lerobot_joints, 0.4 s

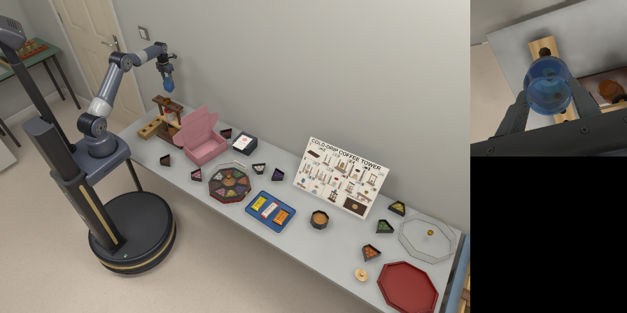R joints -9 63 37 0 80 9, 691 102 291, 0 0 -100, 0 -100 0, 53. Torso joints 573. Base. Camera -495 -1353 1476, 54 42 -73, 58 -81 -4
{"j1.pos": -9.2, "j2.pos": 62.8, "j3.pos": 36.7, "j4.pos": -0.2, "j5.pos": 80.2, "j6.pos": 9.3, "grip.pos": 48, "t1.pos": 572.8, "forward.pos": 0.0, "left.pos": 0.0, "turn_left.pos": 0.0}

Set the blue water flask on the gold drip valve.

{"j1.pos": -5.7, "j2.pos": 49.7, "j3.pos": 50.3, "j4.pos": -0.2, "j5.pos": 79.6, "j6.pos": 6.3, "grip.pos": 42, "t1.pos": 572.9, "forward.pos": 0.0, "left.pos": 0.0, "turn_left.pos": 0.0}
